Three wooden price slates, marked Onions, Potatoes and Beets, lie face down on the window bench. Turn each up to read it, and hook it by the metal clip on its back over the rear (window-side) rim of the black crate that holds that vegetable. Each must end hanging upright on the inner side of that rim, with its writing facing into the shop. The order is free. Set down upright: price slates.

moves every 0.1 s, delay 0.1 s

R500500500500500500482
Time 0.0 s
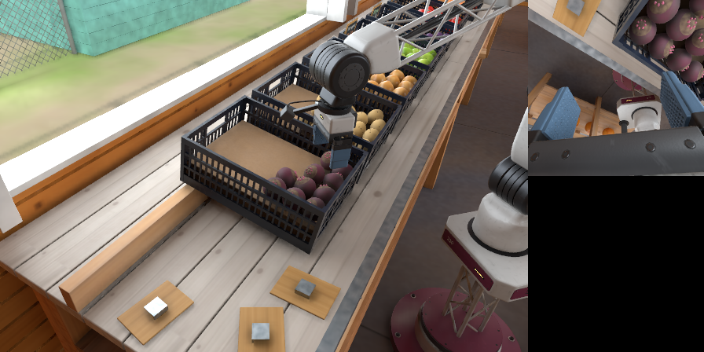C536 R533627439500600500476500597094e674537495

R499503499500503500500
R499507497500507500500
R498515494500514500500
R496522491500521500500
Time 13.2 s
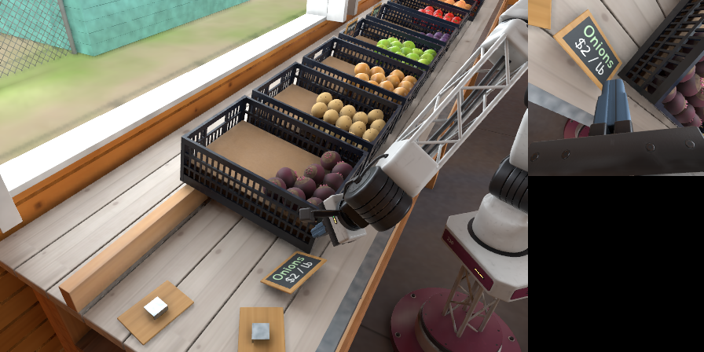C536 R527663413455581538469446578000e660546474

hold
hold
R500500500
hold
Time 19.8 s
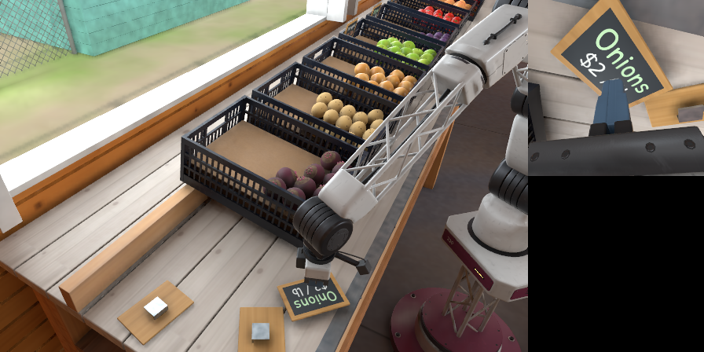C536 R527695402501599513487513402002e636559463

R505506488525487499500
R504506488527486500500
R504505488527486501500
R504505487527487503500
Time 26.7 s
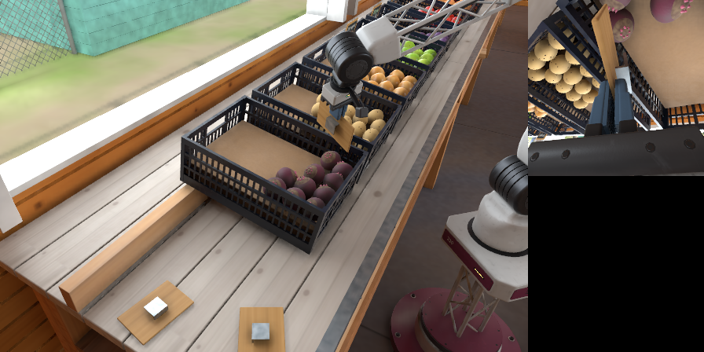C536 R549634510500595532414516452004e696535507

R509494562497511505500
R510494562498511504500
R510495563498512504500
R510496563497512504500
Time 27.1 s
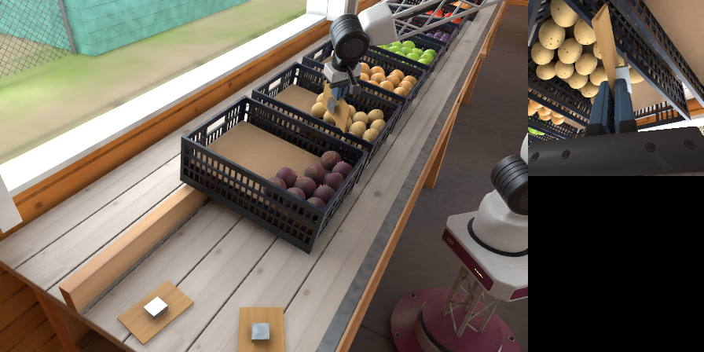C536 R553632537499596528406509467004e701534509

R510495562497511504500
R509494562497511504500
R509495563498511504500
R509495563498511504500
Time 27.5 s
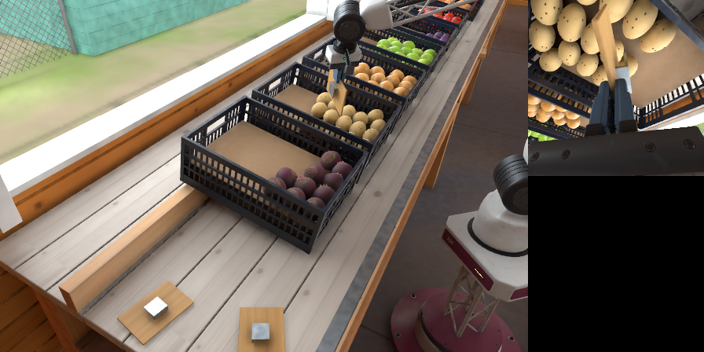C536 R557630560498597523402502481004e702534510

R509495563497511504500
R509494563497512504500
R509495563497512504500
R509495562497511504500
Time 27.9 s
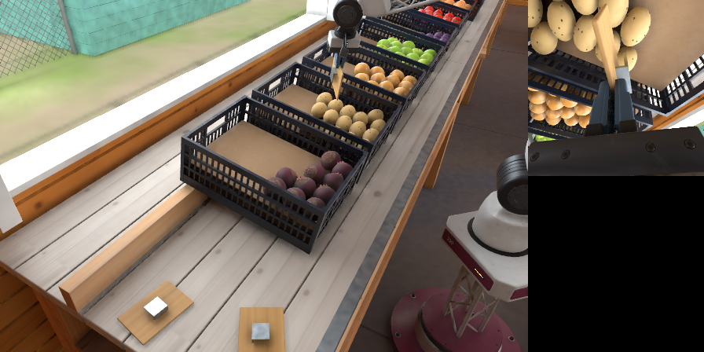C536 R561628590495598519400495500004e698535513

R509495563498511504500
R509495563498511504500
R509494563497511504500
R509495563497511504500
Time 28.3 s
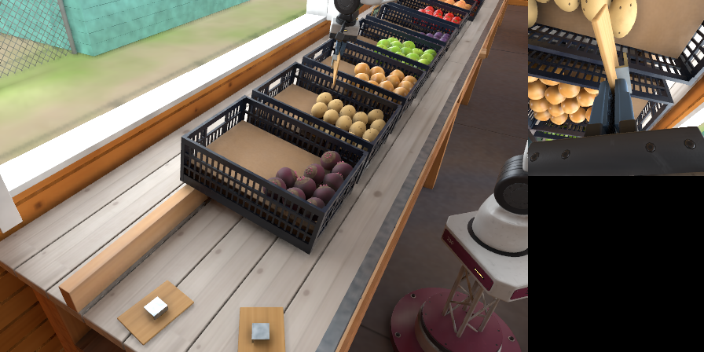C536 R565626617492599515402490516004e691535520

R510494563497512505500
R509495563498512504500
R509495563498511504500
R509496562497511504500
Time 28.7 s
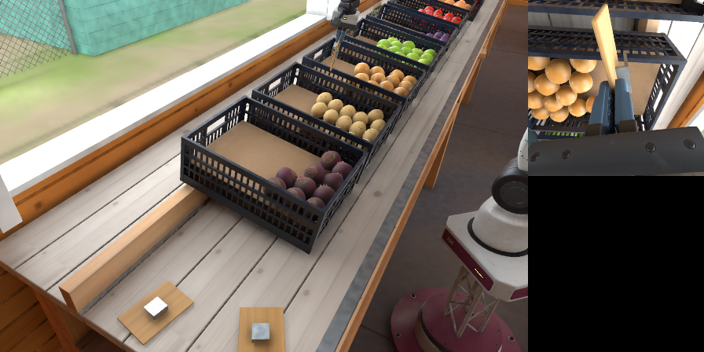C536 R570623644488599512407485533004e684537531

R509496561497511504500
R507498559498510504500
R504502555498508503500
R501507550499506502500
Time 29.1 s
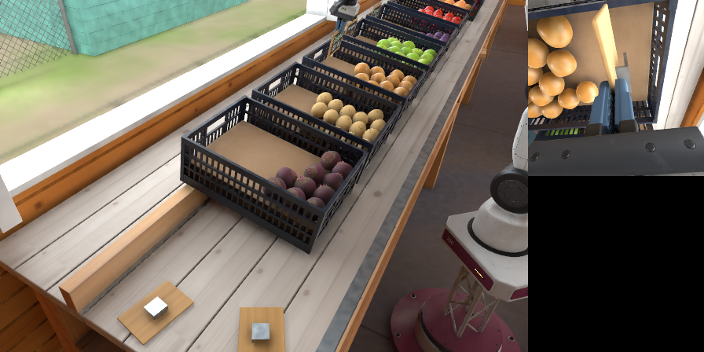C536 R572623669485598510414482547004e677541546

R498512544
R495515538500501501500
R494517532
R495514526
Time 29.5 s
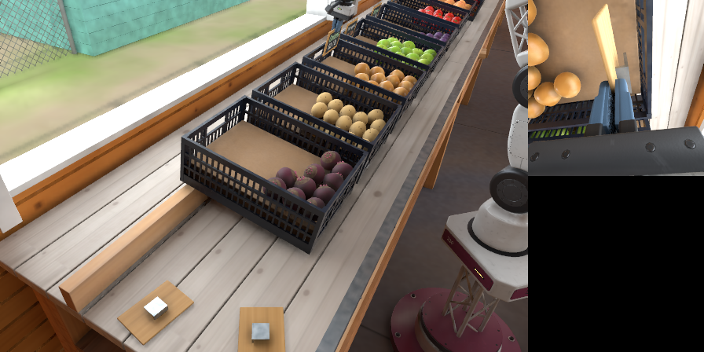C536 R571629685484598509415481550004e671546558

R496510519
R498506513
R499504506
hold
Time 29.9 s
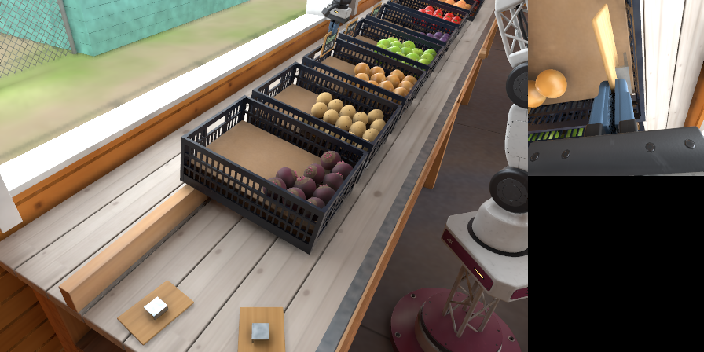C536 R570632691484598510415481550004e668548563

hold
hold
R496499502
R492498504
R488499507
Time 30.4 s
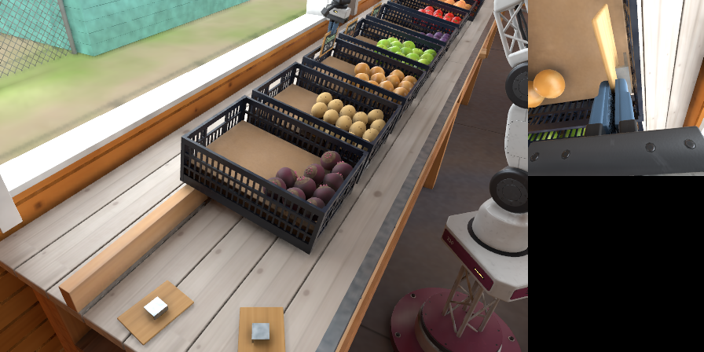C536 R568631692484598510415481550004e667548564

R486500508
R487505507
R490507506
R493514504
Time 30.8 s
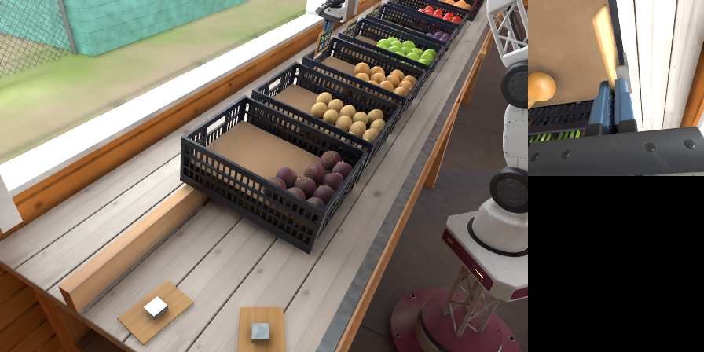C536 R563633695484598510415481550004e663551568

R496517502
R497518501
R497517501
R498513501
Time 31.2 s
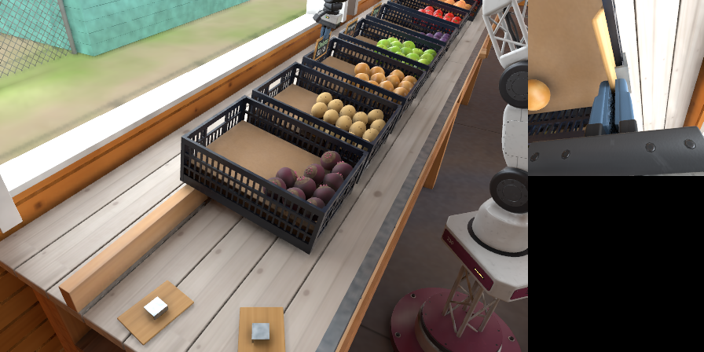C536 R562639696484598510416481550004e662552570

R499509501
hold
hold
hold
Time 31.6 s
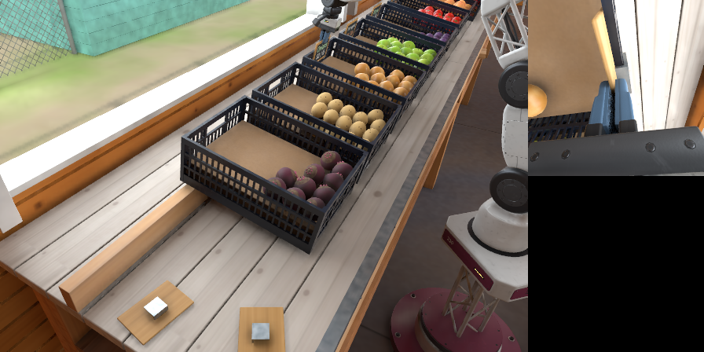C536 R561643696484598510416481550004e661553571

R499500500500500500522
hold
hold
hold
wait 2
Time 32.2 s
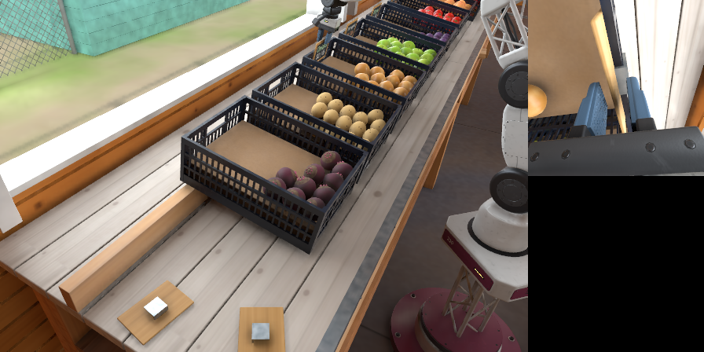C536 R561643696484598510416481550026e661553571

hold
R501495499
R502489498
R503481495
R502477491500501500540
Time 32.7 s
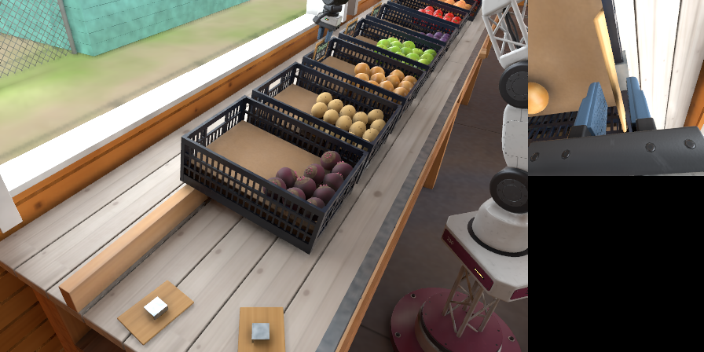C536 R562638695484598510416481550026e662552569

R500477480500502499540
R497482468500503499540
R493490455499504499540e509484472
R489498446499505499539
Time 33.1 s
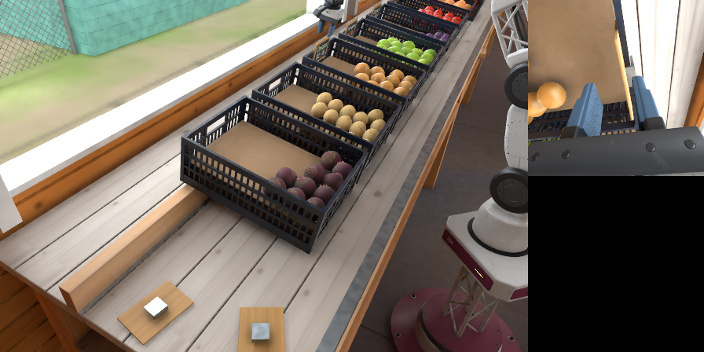C536 R561631685485598510417481553044e665549563

R487504440499505499500
R487504439499506500500
R486505438499506499500
R486505437499506499500
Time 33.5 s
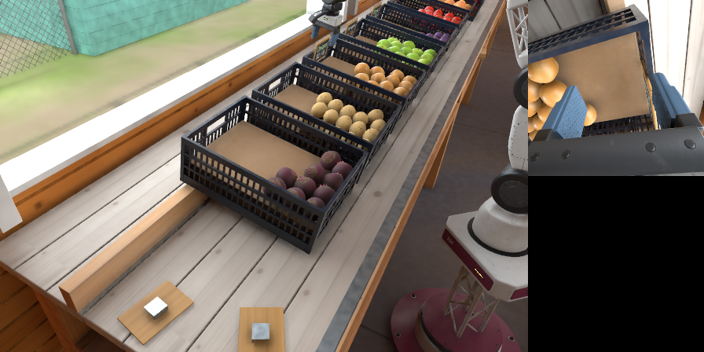C536 R555633656487599510422483561076e670542546

R486505437499505499500
R486506438499505499500
R486506438499506499500
R486504437499506499500
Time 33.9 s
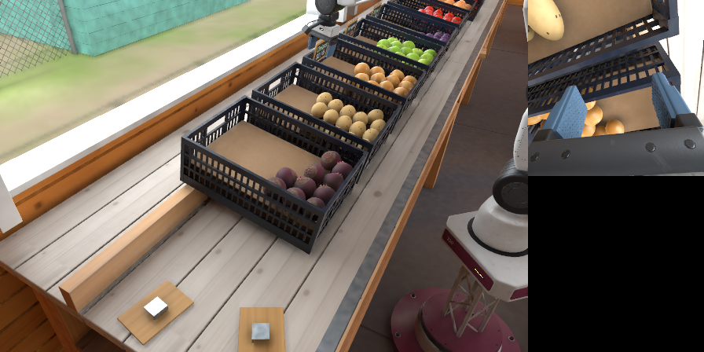C536 R549635630489599511428484567076e674539534

R486505437498506499500
R486505437498506500500
R486506438499506500500
R486504438499505499500
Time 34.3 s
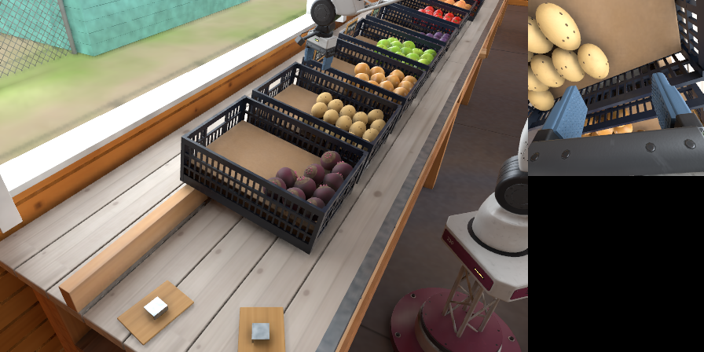C536 R543637603491599511434486574076e678537525

R486506437498505499500
R486505437498506499500
R486505437499506499500
R486506438499506500500
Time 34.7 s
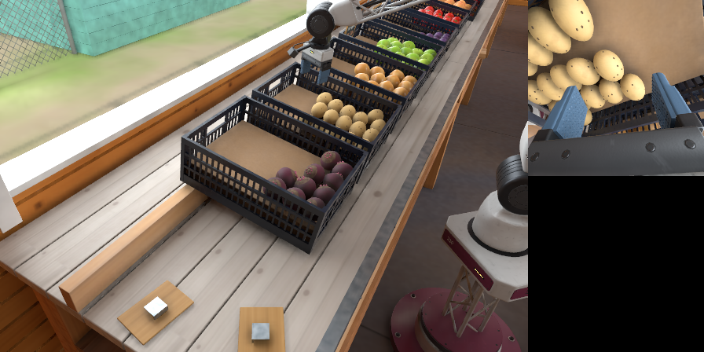C536 R538639579493599510440488579076e679537521

R486506438498506500500
R486505437498505499500
R485504437499505499500
R485505438499506500500
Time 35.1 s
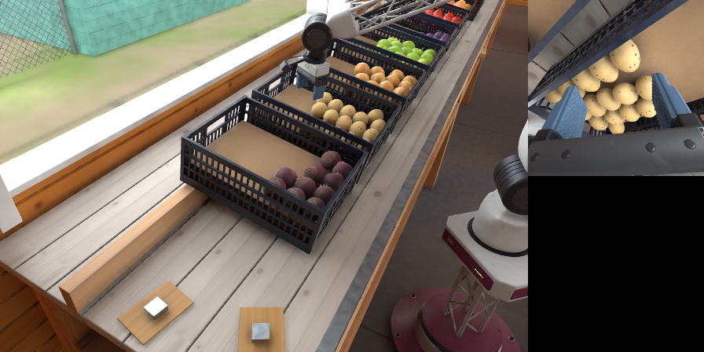C536 R532641549495599509447489584076e678537515

R486505438498506500500
R486505437498506500500
R485505437498506499500
R485506437498506499500
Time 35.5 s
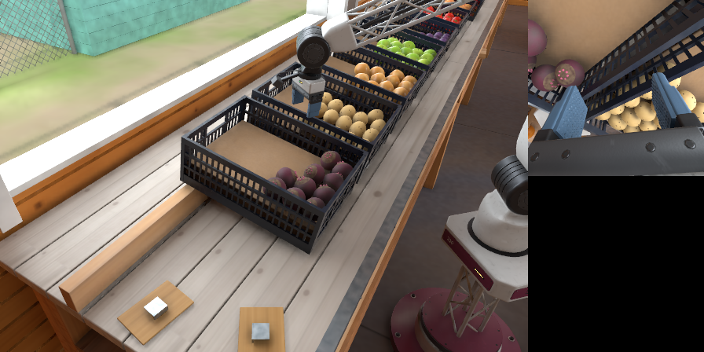C536 R526644523496600508455491589076e674538510

R485506437498505500500
R486505437499505500500
R485505437499506500500
R485506437498506500500
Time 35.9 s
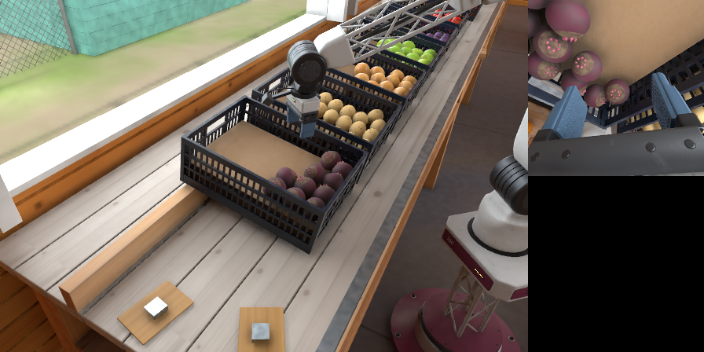C536 R520646496497600507463492592076e667539505

R485506437498506500500
R485505437498506499500
R485505437498506499500
R485505437498505500500
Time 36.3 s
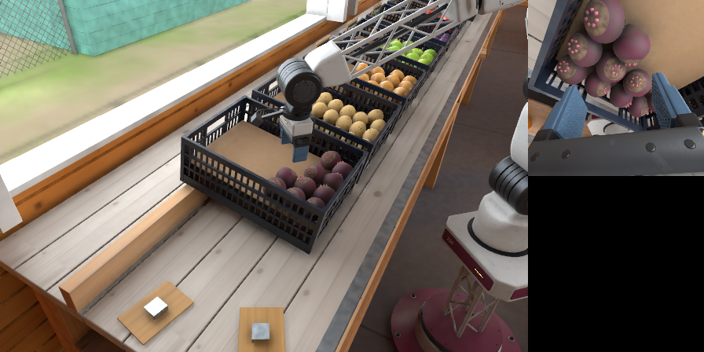C536 R515648472499600506470494595076e660542500

R486506438499505500500
R486506438499506500500
R485507438498506500500
R486510439498506500500
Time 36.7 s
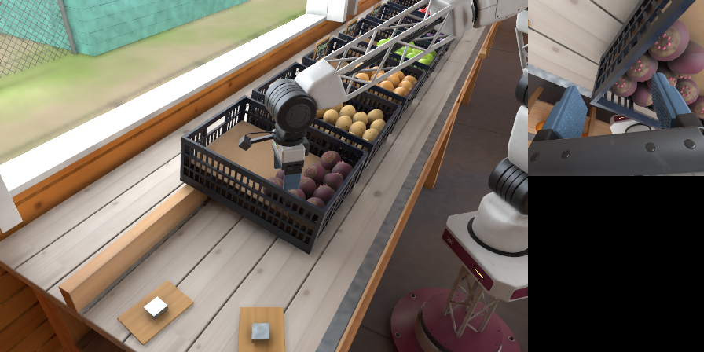C536 R508651442499600504479496598076e648547488

R487517442498505500500
R487524446499505500500
R488533449499505500500
R489539452499504500500
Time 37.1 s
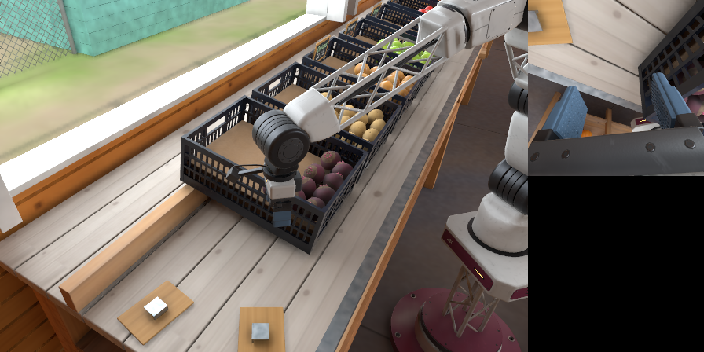C536 R503660418500600503487497599076e636554477

R489543454498504500500
R490545455498504500500
R489546456499504500500
R490546456499504500500
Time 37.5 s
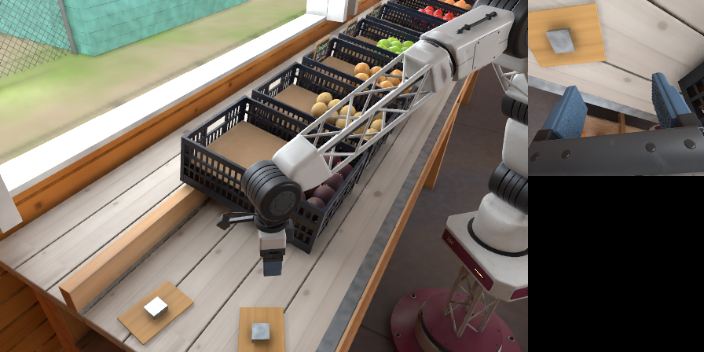C536 R499679399501600502493498600076e624564464

R490545458499504501500
R491542461499503501500
R493537470499503500500
R495531479499502500500
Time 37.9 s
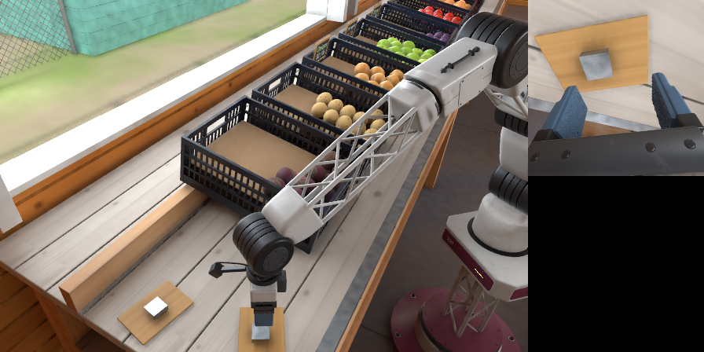C536 R495695384500600501498499600076e617573456

R497521489
R498514495
R499505499
hold
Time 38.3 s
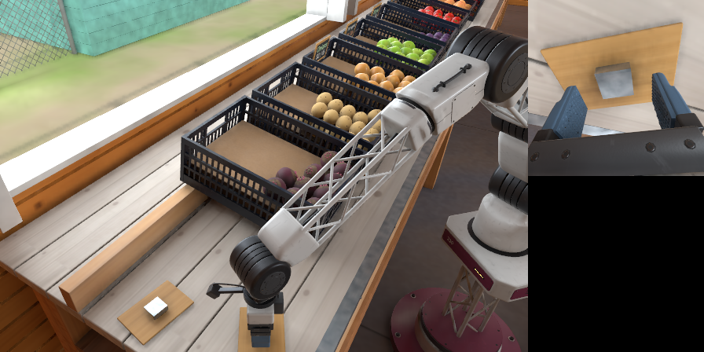C536 R494703379500600500499500600076e612579451

hold
R500500500
hold
R500503500
R500508500
R500512500500501500500
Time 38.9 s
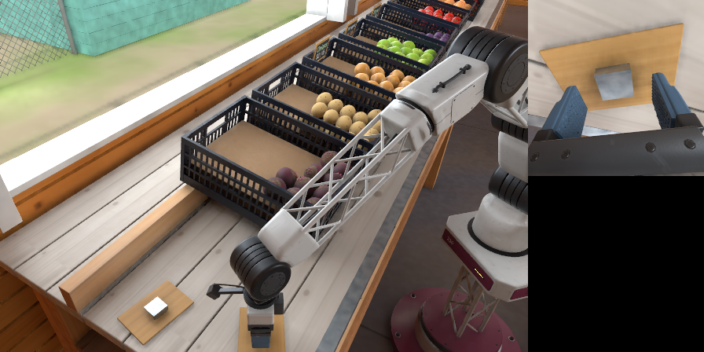C536 R494704379500600500499500600076e612579451

R500513500
R500510500
hold
hold
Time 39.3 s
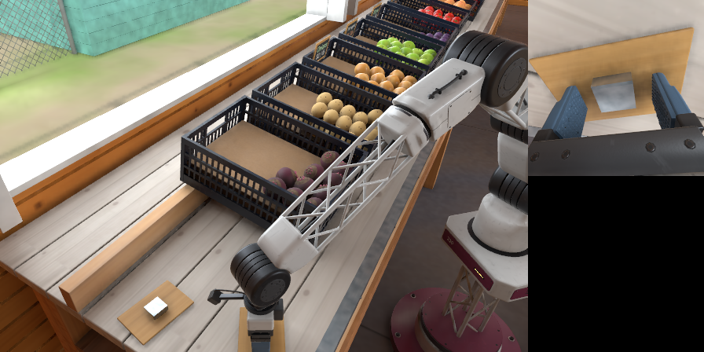C536 R494708379500600500500500600076e610581450

R500500500500500500460
R500500500500500500460
R500500500500500500460
hold
R500500500500500500460
R500500500500500500460
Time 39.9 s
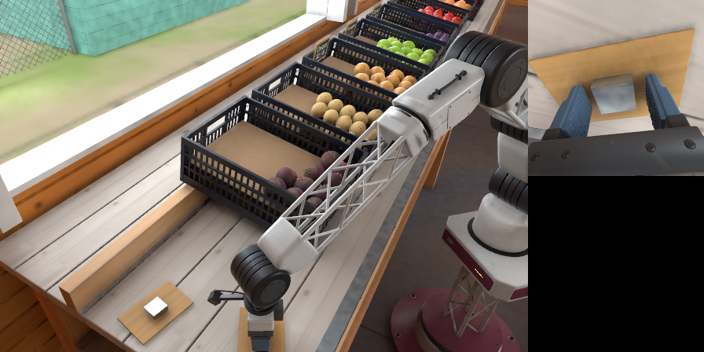C536 R494709379500600500500500600049e610581450

R500500500500500500460
R500500500500500500490
R500500500500500500490
R500500500500500500490
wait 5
R501496500500499500500
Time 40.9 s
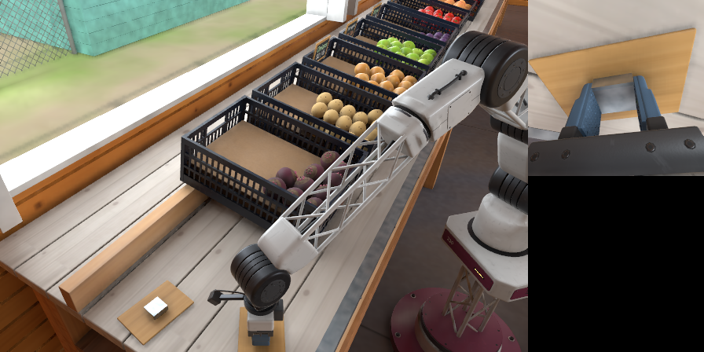C536 R494709379500600500500500600039e610581450

R502493500500497500500
R506490502500490500500
R512491504500482500500e509486504
R519492505500472500500
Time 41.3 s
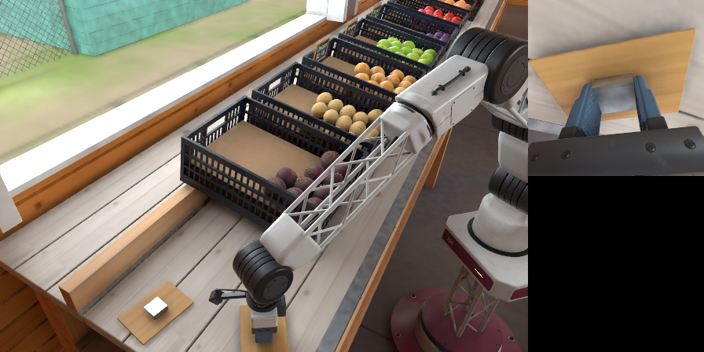C536 R497705380500600500485500599039e613577451

R524496506500465500500
R526498507500461500500
R527500508500459500500
R528500508500459500500
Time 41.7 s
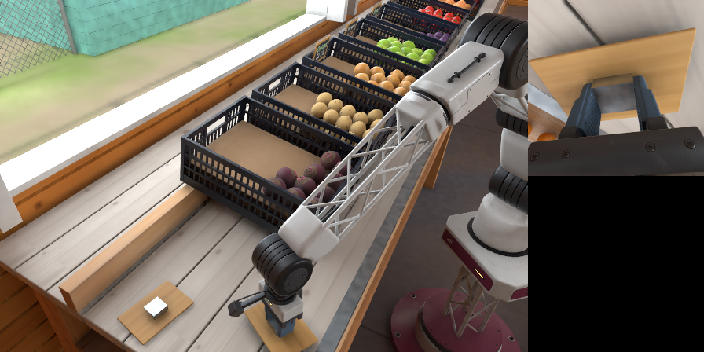C536 R506704383500600500441500581039e618572453

R528499508500459500500
R527499507501459500500
R527500508501459499500
R527500508500459499500
